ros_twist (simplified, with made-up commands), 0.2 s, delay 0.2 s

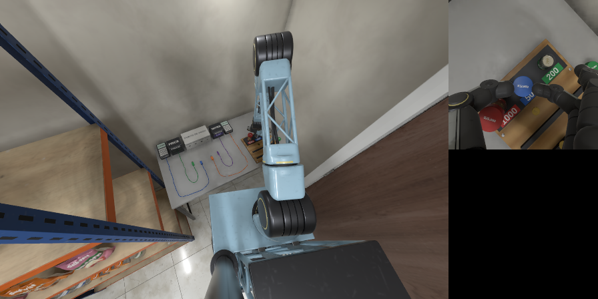R 705 -178 880, 39 -24 -89, -47 -88 3, 27, tips 0 -27 158, 30 94 176, 0 24 160, -30 95 176. Base. Camera 8 194 1828, 52 -7 -85, -14 -99 0

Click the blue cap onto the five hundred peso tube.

twist: {linear: {x: 0.000, y: 0.000, z: -0.036}, angular: {x: 0.00, y: 0.00, z: 0.00}}
gripper: {position: 0.013}
thumb: {thumb_x: 0.000, thumb_y: 0.010, thumb_z: -0.005}
index: {index_x: 0.000, index_y: -0.008, index_z: 0.000}
middle: {middle_x: 0.000, middle_y: -0.017, middle_z: -0.011}
ring: {ring_x: 0.000, ring_y: -0.004, ring_z: 0.005}
cmd_vel: {linear: {x: 0.000, y: 0.000}, angular: {z: 0.00}}
